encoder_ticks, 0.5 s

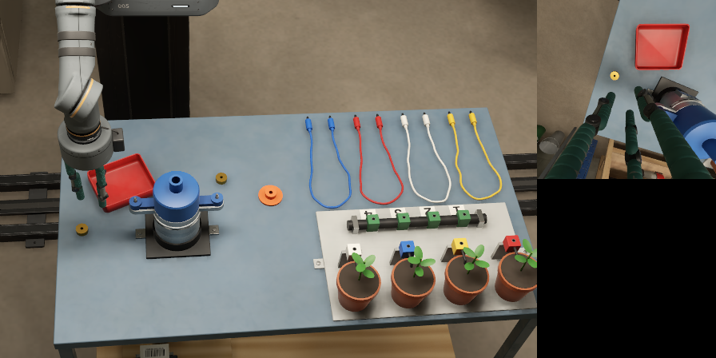R joints 33 -33 43 85 -16 60 -82, 621 -79 154, 1 0 -100, -91 40 -1, 42. Torso joints 823. Camera 1650 99 1634, -58 10 -81, 7 99 7
2421,1667,2536,3021,1868,2726,1121,42,823

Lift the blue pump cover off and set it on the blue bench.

2295,1685,2461,2948,1808,2910,1307,42,823
